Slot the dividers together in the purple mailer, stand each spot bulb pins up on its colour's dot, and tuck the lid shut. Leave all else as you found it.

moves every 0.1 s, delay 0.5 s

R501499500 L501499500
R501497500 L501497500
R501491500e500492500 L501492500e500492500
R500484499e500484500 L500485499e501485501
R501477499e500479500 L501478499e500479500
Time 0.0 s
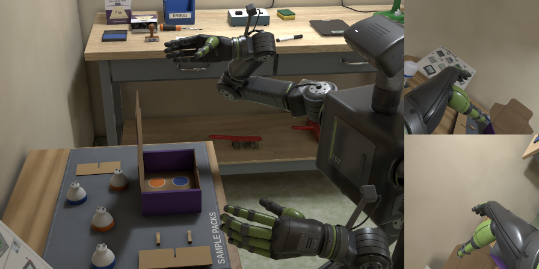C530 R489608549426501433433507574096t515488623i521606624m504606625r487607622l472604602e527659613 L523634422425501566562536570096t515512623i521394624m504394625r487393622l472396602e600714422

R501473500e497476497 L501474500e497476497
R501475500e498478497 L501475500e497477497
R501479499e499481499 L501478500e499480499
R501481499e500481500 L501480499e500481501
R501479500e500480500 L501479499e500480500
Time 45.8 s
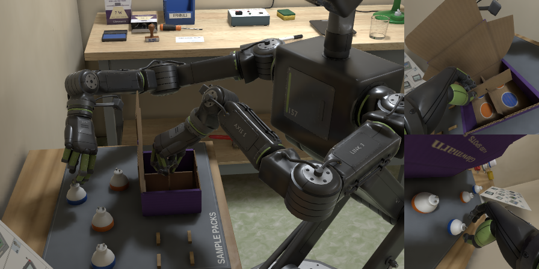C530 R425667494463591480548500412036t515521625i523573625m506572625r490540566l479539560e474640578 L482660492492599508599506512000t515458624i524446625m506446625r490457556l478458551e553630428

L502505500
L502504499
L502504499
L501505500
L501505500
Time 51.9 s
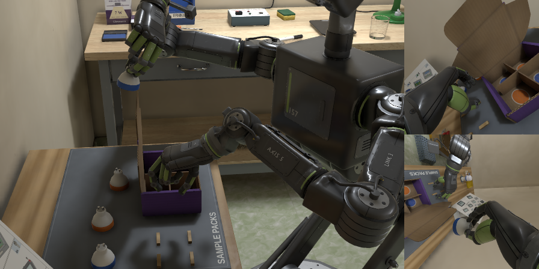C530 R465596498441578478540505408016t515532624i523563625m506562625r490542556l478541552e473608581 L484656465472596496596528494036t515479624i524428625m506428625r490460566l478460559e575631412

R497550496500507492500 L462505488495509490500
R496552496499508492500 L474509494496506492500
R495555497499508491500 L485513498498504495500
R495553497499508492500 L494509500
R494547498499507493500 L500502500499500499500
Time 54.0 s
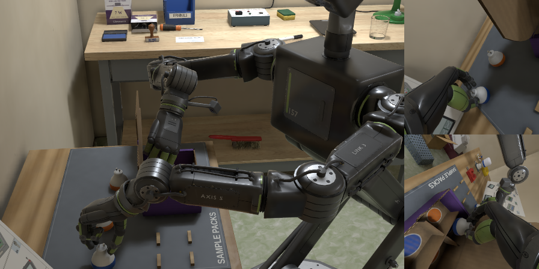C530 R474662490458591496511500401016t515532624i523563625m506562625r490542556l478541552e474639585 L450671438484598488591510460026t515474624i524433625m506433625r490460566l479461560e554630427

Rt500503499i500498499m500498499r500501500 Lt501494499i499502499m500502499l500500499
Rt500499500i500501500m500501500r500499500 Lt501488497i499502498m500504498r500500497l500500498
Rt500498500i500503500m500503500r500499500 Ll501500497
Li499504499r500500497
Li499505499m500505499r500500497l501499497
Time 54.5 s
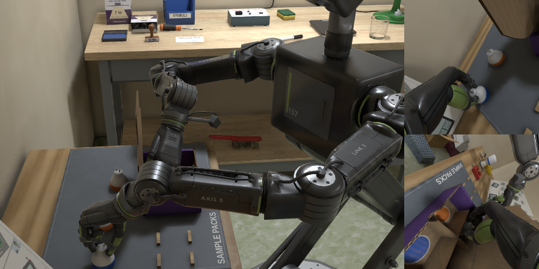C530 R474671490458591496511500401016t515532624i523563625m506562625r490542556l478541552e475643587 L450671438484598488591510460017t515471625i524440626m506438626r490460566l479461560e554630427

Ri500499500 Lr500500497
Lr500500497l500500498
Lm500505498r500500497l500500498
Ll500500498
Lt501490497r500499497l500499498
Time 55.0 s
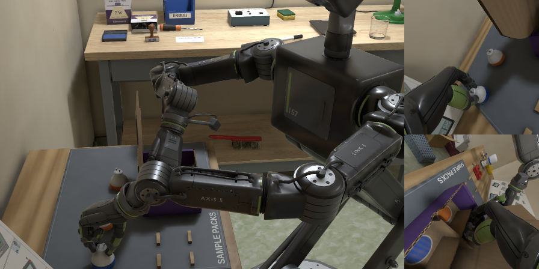C530 R474673490458591496511500401020t515530624i524565625m506564625r490542556l478541552e475644587 L450671438484598488591510460015t515469624i524439625m506438625r490460563l479461557e554630427

R502498500 L502497500i499505498m499505498l500499498
R502491500 L503488500500500501500t501489497
R503482500 L506477501500501502500r499499499l500499499
R504473500 L518470507498502505500m500506498
R505466502t500494500i500506500m500506500r500499502l500499501 L533470513496504508500r499498499l500499499
R506460510498501500500t500492500i500508500m500507500r500499506l501497503 L546475520495506510500e542491468
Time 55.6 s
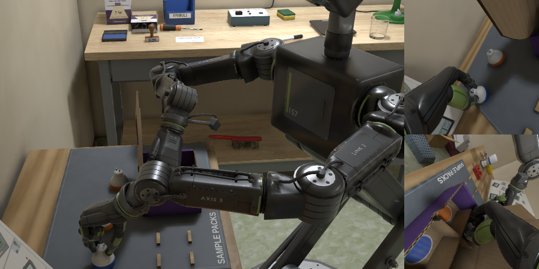C530 R474673490458591496511500401020t515530624i524564625m506564625r490542556l478541552e475644587 L450671438484598488591510460015t515469624i524440626m507439626r491460558l479460553e554630427

R506455520496501501500r500499505l501498505 L552480527496509510500t500488497i499506499
R504452532495501501500l500500504 L552484535496512508500
R502450540494501500500r500500502l500500503 L548484542497513506500
R499453544494500499500t500499500r500500502e512478544 L539485548498513502500m500506497
R496454545494500499500l500500502 L531486553499514498500
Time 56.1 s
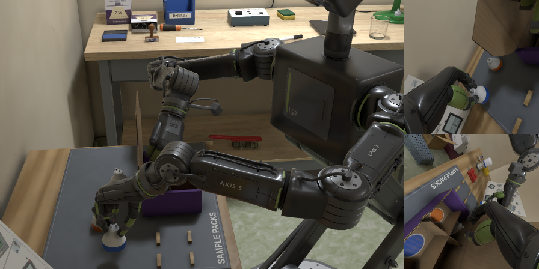C530 R476660491458591495511499401026t515527624i524567625m506568625r491541557l478541552e474639586 L459659441475595484588516455015t515469624i524440625m506439626r490458556l478458551e562627419

R493455547494501498500r500500502 L522486557500513495500
R491457548495501497500l500500502 L516488560501512493500e472486514
R486458549495500497500r499500502 L509490562502511492500e465483520
R483461549495499497500e524494533 L504493562502509492500e459487527
R478466551496498495500r500500501e523495529 L500499560502508491500e458493531
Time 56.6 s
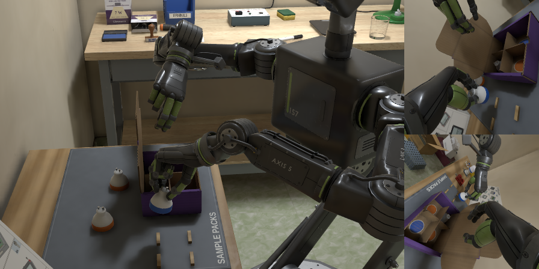C530 R476634509457589486509489401036t515522624i524572625m506572625r491540563l479539557e477628602 L483651463461591486574522436015t515469624i524440626m506439625r490457556l478458551e580624409

R473471549497497494500e517496520 L496502553502506492500
R464488542500494492500e507500507 L496511539502504493500
R457506530502491491500 L498512523502502496500
R461526506504489492500 L500509510501501498500
R470543483506488493500
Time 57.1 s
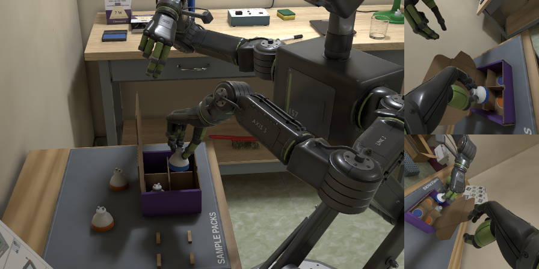C530 R469612536462589476509478403036t515521624i524572625m506572625r490540565l478539560e489622624 L489647496471596494562514423015t515469624i524441626m506439625r490457556l478458551e564617418

R481550468506489496500
R490551462506490498500
R496548459505491499500
R500547457504491499500
R503547456504492500500e487515472
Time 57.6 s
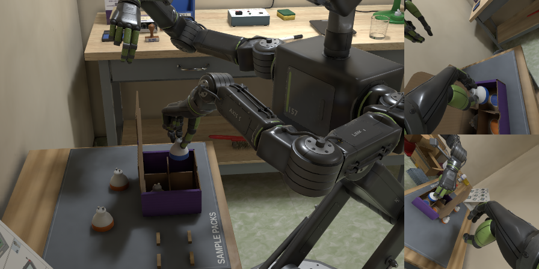C530 R450615550480594473520477405036t515521624i524572625m506572625r490540566l478539560e490623626 L488652512481598498559510420015t515469624i524441626m506439625r490457556l478458551e551618429

R505546455503493501500e489516472 Lt502487496i499505498
R507543458503493501500e491516472
R507540462502494501500
R506531471501496501500
R505522481501497501500
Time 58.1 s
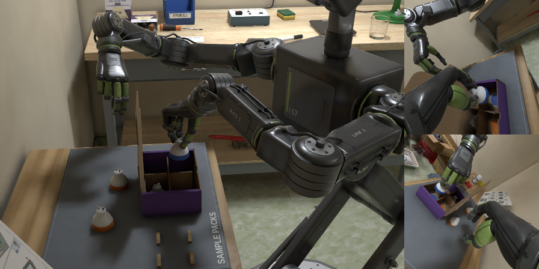C530 R446642529489597479537485408036t515521624i524572625m506572625r490540566l478539560e481632612 L488652511480598498559510420015t515469624i524441626m506439625r490457556l478458551e551618429

R504510491
hold
R501499500
hold
R501499499
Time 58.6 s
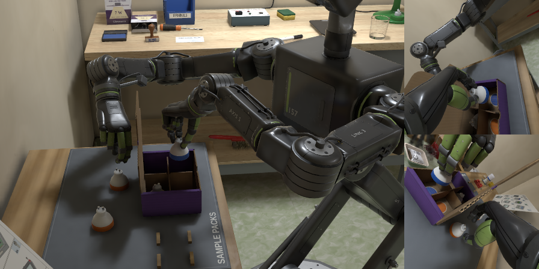C530 R448664510490598483546489412036t515521624i524572625m506572625r490540566l478539560e477640598 L488652511480598498559510420014t515469624i524440626m506439625r490457556l478458551e551618429

R501506498 L502505499
R501513497t500505500i500496500m500495500 L504511499
R500516497 L504519499
R500514498i500496500m500495500 L502524499
R501508499t500504500i500496500m500495500 L502526499
Rt500504500i500496500m500495500 L502524500t500488497i499506498m500506498
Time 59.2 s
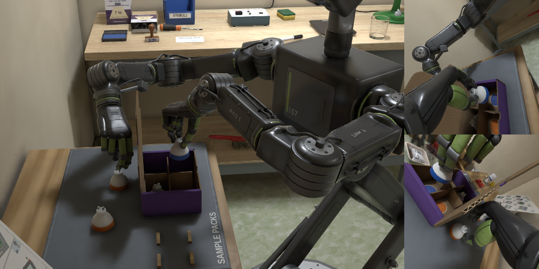C530 R449666509490598483547489412036t515521624i524572625m506572625r490540566l478539560e477642596 L488652511480598498559510420014t515469624i524440626m506439625r490457556l478458551e551618429

Rt500504500i500496500m500495500 L502520501
Rt500504500i500496500m500495500 L502514500
Rt500499500i500496500m500497500 L502510500
Ri500495500m500500499 L501508500t501490497i499505498m500505498
Ri500495500 L501504500t500496499i500502499m500502499
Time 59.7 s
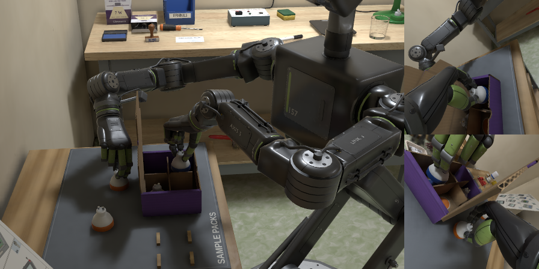C530 R448673508490598483547490412025t515527624i524567625m506566625r490540566l478539560e478645596 L488663511480598498559510420014t515469624i524440626m506439625r490457556l478458551e552624428

Ri500495500m500501500 Lt500501500i500499500m500499500
Rt500503500i499500500m500499500 Lt500503500i500497500m500497500
Rt500508498i499499499m500497499r500500499l501500499 Lt500503500i500496500m500497500
Rr500500497l501500497
Ri500497499m500497499 Li500497500r500501502l500501501
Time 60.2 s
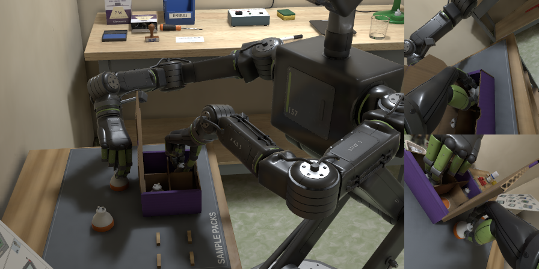C530 R448673507490598483547490412019t515528625i524561625m507562626r490540566l478539560e478645596 L488671511480598498559510420015t515469625i524440625m507439625r490457556l478458551e552629428

Rt501507499i499495499m500496499r500500497 Lt500499500r501503503l501503503
Rt501508499m499495499r500500497l500500497 Lr500502506l501502505
Lr500501504
Rt501509498r500500497 Ll500500502
Rr500500497l501501498 Lr500500502l500500503
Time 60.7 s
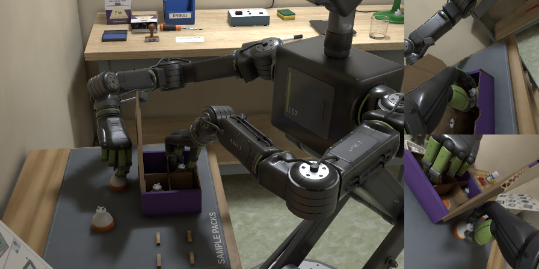C530 R448673508490598483547490412016t515530624i524560625m507562625r490540564l479539558e478645596 L488671511480598498559510420022t514473625i524436625m507435626r490457556l478458551e552629428

Rl501501498 Lr500500502
R501498500t501509497r499501498 Lr500500502l500500503
R501490501t501510497m500496498l500501499 L502492500r500500502
R501479505499501500500i499495498l500501499 L502483500r500500502
R500469516497504498500m500495498r500501499l500501499 L502475500r500500502l501500501
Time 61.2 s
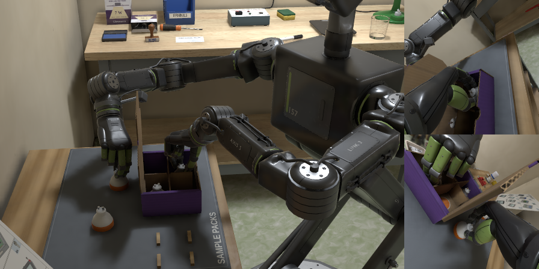C530 R448673508490598483547490412016t515530625i523559626m506561625r491540560l479539555e478645596 L488671511480598498559510420022t515472625i524435625m507435626r490460562l479461556e552629428

R498462528496508497500l500501499 L502470498t500504500i500496500m500495500e500481498
R498456537495510496500r500501499e509483534 L502466488500501502500t500507500i500493500m500493500e508481492
R501453541494512495500r500501499e512481537 L501465473500502504500e517486484
R503450541493513495500t500511497i499494498e516481538 L499467457501504506500e526493477
R506450538494514495500m500495498r500501499 L498473447500504507500
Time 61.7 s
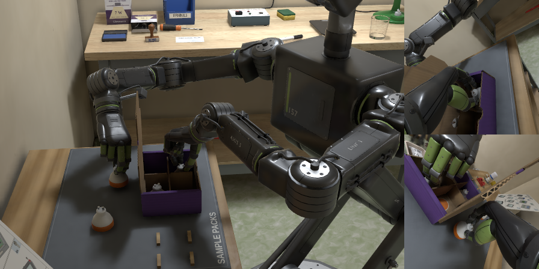C530 R448669508490598482547489412015t515530624i523559626m506561625r490541557l479541552e477643596 L488668511480598498559510420022t515472625i524435625m507435626r490460565l478461559e552628428

R510447536494516495500 L495476442500504508500
R515447532495517495500 L492478442499505508500
R526449521497519496500 L489479442498505508500
R536454507499521497500 L487480442498505508500
R543472484502520498500 L484481443498505509500
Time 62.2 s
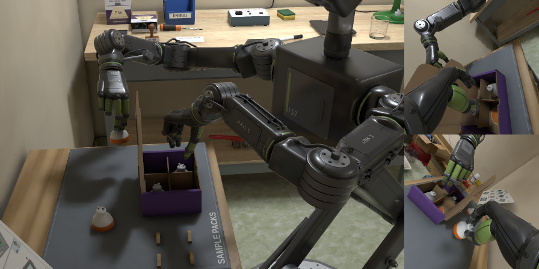C530 R447646527493596474528477407015t515530624i523559625m506561625r490542556l478542551e483635614 L488651501475597499555513418035t514478625i524428625m507428626r490460566l479461560e559620422

R545493464504518499500 L481482444497505509500
R541511453506514500500 L475485446495506509500
R535521451506511500500 L468489450494506509500e483496509
R530528452506509500500 L460498463492507507500e470493518
R528531454506507501500 L454506477491508506500
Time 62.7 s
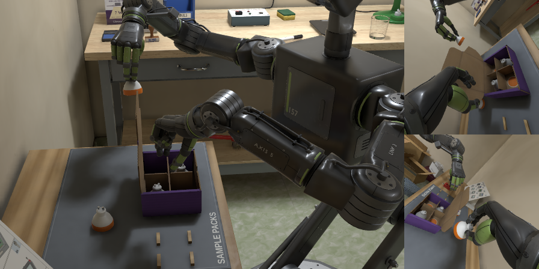C530 R458619541490595470493469405015t515530624i523559625m506561625r490543556l478542551e493625629 L483639470461592500545520413036t514478625i524428625m507428626r490460566l479461560e573623412

R525534455506506501500 L457519502491509502500
R523537456505506501500 L465531524491509498500
R521539459505505501500 L474537538492508495500
R518539463504504501500e493512453 L483540543493507493500
R512533472503503501500e497510467 L490540541495506493500
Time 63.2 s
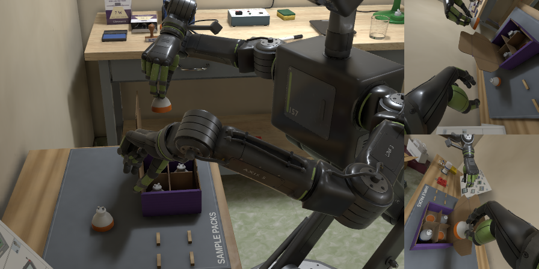C530 R478625518483597484469479407015t515530624i523559625m506561625r490543556l478542551e481624612 L467632443447585499532519407036t514479625i524428625m507428626r490460566l479461560e566622416

R508524483502501500500e500509480 L495537537497505494500
R505513491e501508489 L497530529498504495500
R502504497500500500500 L499523519499503496500
R501499500 L501512509
L502503503
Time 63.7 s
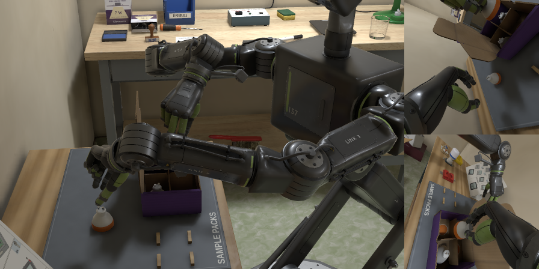C530 R489646495480598496460488409015t515530624i523559625m506561625r490543556l478542551e472628582 L448649455451587496516505401036t514479625i524428625m507428626r490460566l479461560e546623436

hold
hold
R501509500 L499506500e497496505
R502519499 L497513501t501493500i500505500m500506500e495498509
R502527499 L497515501e494500510
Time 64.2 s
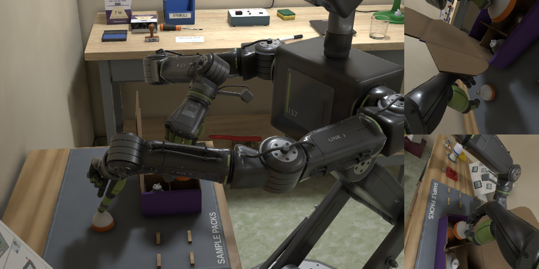C530 R490653491480598498459490409015t515530624i523559625m506561625r490543556l478542551e472631576 L446664468458591496510500400036t514479625i524428625m507428626r490460566l479461560e540628446

R501530499 L498513500i500505500m500506500e495502510
R501526500 L500506499t500495500i499505500m500506500e497500506
R502521500 Lt500495500i500505500m500506500
R502514500 Li500505500m500506500
R502511500t501508498i500496499m500496498 Lt500500499i500505500m500501500
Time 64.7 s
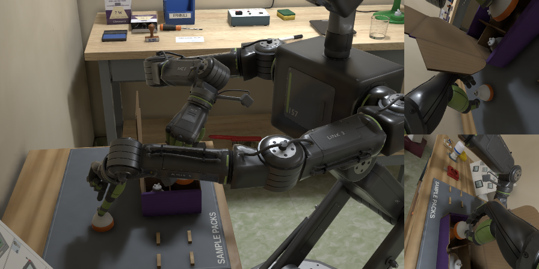C530 R491658490480598498460490409015t515530624i523559625m506561625r490543556l478542551e472633577 L445667468458591496510500401034t515477625i524429625m507429626r490460566l479461560e539627448

R501505499t500503499i500499499m500498499 L502499500t500496499i499501500m499503499
Rt500499500i500501500m500501500 Lt500491498i499502499m499504498r500500499l500500499
Rt500497500i499503500m500503500 Lt501486496i499503498m499506497r500500497l500500497
Rm500503500 Li499505498m500506497l501500497
Ri500502500 Lt501487496m500507497r500500497
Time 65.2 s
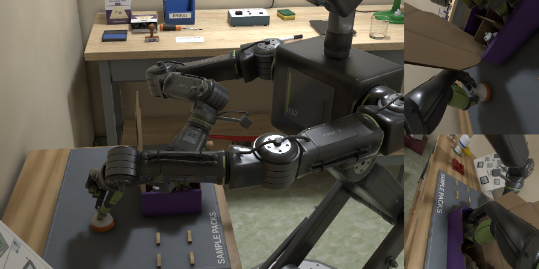C530 R491671491480598498459490409015t515530624i523559625m506561625r490543556l478542551e474641579 L444671468458591496510500401018t515470625i524436626m507438626r490460566l479461560e538628449

Rt500501500i500504500m500502500r500499502l500499501 Lt501488497r500500497l501499497
Rr500499504l501498503
Rr500497504l501498505 Lr500500497l500500498
Ri501501500r500499505 Lr500499497l500500498
Rr500499504l500500503
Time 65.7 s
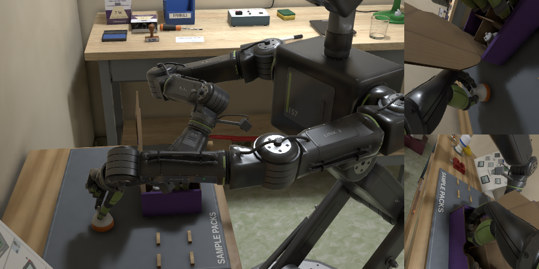C530 R491672490480598498459490409020t515527624i523561625m506563625r490543556l478542551e474642580 L444671468458591496510500401015t515468624i523437625m506439626r490460563l479461557e538628450

Rr500501503l500500503 Lr500499498l500499498
Rr500500502l500500502
Rr500500502l500500502 Lr500499498l500499498
Rr500500502
hold
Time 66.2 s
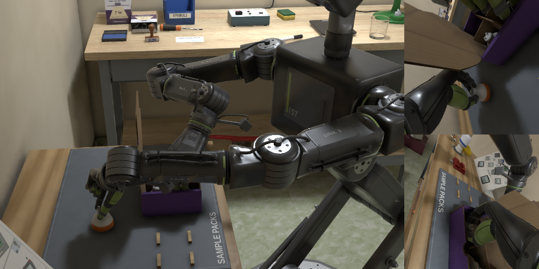C530 R491672490480598498459490409023t515528624i523565625m506565625r490540561l479539555e474642579 L444671468458591496510500401015t515468624i523437625m506439626r490460559l479460554e538628450

Rr500500501 Lt500488497r499499499l500499500
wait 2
R502491500 L504490497
R502482500 L506482492500499501500
R503474500 L511481478502498503500
R503468500 L518485463504498504500
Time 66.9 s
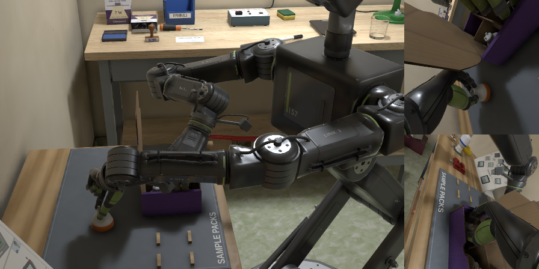C530 R491672490480598498459490409023t515528624i524565625m506565625r490540565l478540559e474642579 L444671468458591496510500401015t515468624i523437625m506439626r490458556l478458551e538628450

R502459500 L524490451505497505500
R499452501499500501500 L527493447506496506500
R495445504497500501500e497469503 L530495445507496506500e534509462
R490441506495499502500 L531496448507497506500e534507468
R484439508494499502500 L534494449507496506500
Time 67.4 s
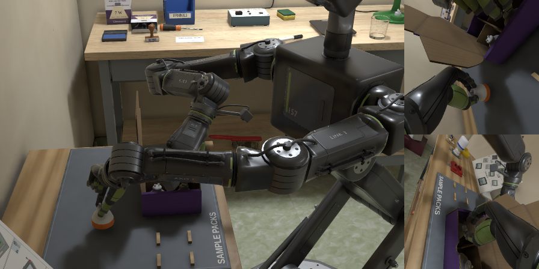C530 R491664491480598498459490409023t515528624i524565625m506565625r490540566l478540559e473638578 L447665462456590497512502401015t515468625i523437625m506439626r490457556l478458551e541626443

R479443509493499502500 L537493453508496506500
R473446509492500501500 L542488462509497506500
R466451509491501501500 L544483478510498505500
R456461511491502500500 L537479510507500502500e540502483
R449476512491503498500 L524479540e527497489
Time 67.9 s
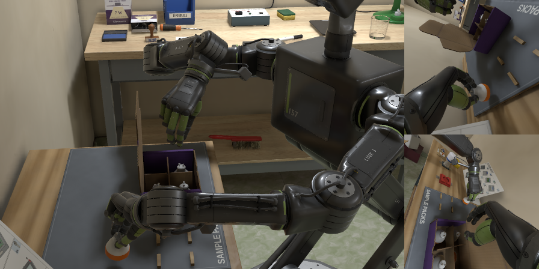C530 R488636492478597492461484410023t515528624i524565625m506565625r490540566l478540559e472624578 L462662433446584504517515403015t515468625i523437625m506439626r490457556l478458551e560631422

R444499514492504496500 L511481557499502498500e510493495
R447522514495505494500 L503485561498503496500e495491500
R455539514498506492500 L498486563497504496500e485486503
R466547513501505491500 L496489561496503496500e478485506
R473548514502504491500 L495489561495503496500e474484509
